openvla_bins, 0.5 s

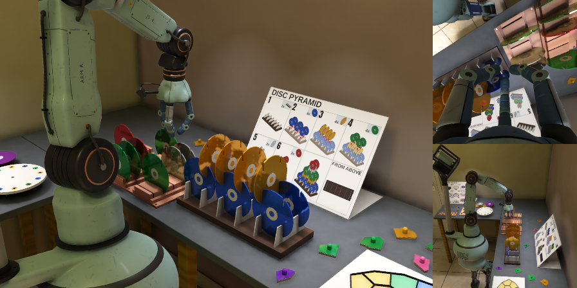R -119 -38 1337, -4 92 39, 20 -37 91, 19, tips 0 -18 147, 15 9 146, -15 9 146. Base. Camera 687, 1 -92 -38

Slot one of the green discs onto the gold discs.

97 142 147 128 196 159 34 128 128 128 128 128 128 128 128 128 128 128 128
